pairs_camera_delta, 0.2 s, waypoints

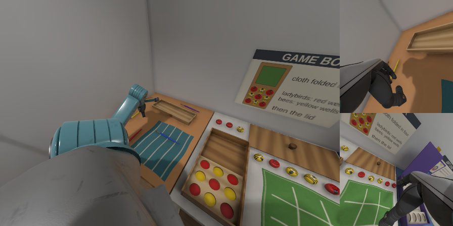R 461 193 236, 0 78 62, 86 -31 40, 96, tips 15 -12 123, 21 106 124, 4 106 125. L -173 9 719, 0 82 57, 40 53 -75, 13, tips 18 -27 106, 18 -67 108, 6 -43 74. Base. Head 60 38. Camera 505, 0 -78 -62

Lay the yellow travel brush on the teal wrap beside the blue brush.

R: position x=+0 y=+0 z=+0 rotation rx=-0.2 ry=+0.1 rz=+0.0 | L: position x=-44 y=-24 z=+33 rotation rx=+2.3 ry=-13.7 rz=-10.1 grip=+1 thumb thumb_x=+0 thumb_y=+0 thumb_z=+1 index index_x=+0 index_y=+0 index_z=+0 middle middle_x=+0 middle_y=+0 middle_z=+0 | base forward=+0 left=+0 turn_left=+0.0 | head pan=-0.1 tilt=+0.0
